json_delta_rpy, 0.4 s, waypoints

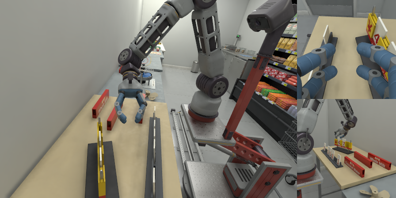R 677 329 193, -15 78 -61, 99 15 -5, 29, tips 18 -22 147, 18 22 147, -18 22 147, -18 -22 147. Camera 644 769 499, -4 -89 -45, -99 -2 12

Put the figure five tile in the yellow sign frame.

{"arm": {"position": {"x": -82.1, "y": -49.7, "z": -26.7}, "rotation": {"roll": -2.8, "pitch": 3.9, "yaw": -8.9}, "thumb": {"thumb_x": 0.0, "thumb_y": -0.1, "thumb_z": 0.0}, "index": {"index_x": 0.0, "index_y": 0.1, "index_z": 0.0}, "middle": {"middle_x": 0.0, "middle_y": -0.4, "middle_z": -0.1}, "ring": {"ring_x": 0.0, "ring_y": 0.4, "ring_z": -0.1}}}
